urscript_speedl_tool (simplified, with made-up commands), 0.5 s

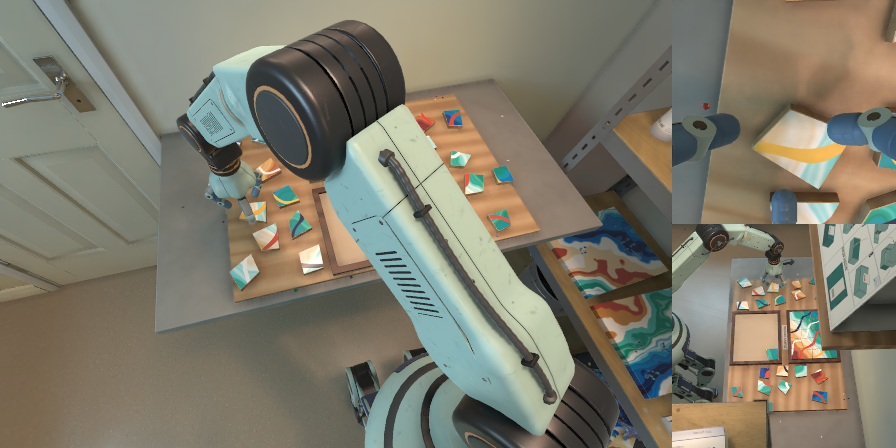R -219 638 407, -1 100 1, 100 1 -2, 61, tips 0 -39 140, 33 19 140, -33 20 140. Base. Camera 685, 0 87 49, 100 0 0

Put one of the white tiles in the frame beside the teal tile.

speedl(in_tool([0.000, 0.003, 0.034, 0.00, 0.00, 0.00]), a=5)
rq_move(145)
set_thumb([0.000, 0.000, 0.000])
set_index([0.000, 0.000, 0.000])
set_middle([0.000, 0.000, 0.000])
set_base([0.000, 0.000, 0.000])
